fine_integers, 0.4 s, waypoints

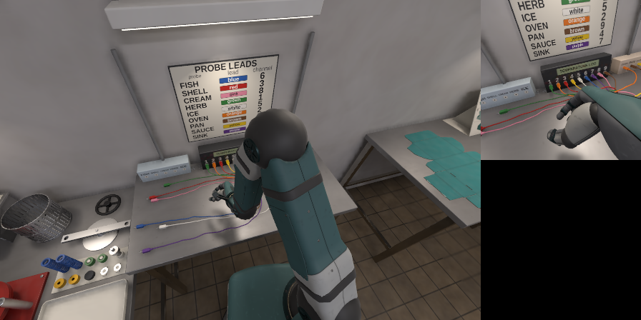R 448 282 961, 12 72 -68, 95 -28 -13, 13, tips 15 27 125, 15 67 126, 6 43 74. Base. Head 0 48. Camera 19 172 1661, 67 -1 -74, -1 -100 0
44826,28223,96115,-20041,-14107,-7459,1330,1520,2695,12473,1501,6706,12568,627,4344,7377,0,0,0,-86,8391

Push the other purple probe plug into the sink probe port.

34067,41145,95391,-16390,-17764,-6663,1340,1532,2672,12476,1431,6641,12570,617,4356,7401,0,0,0,-86,8373
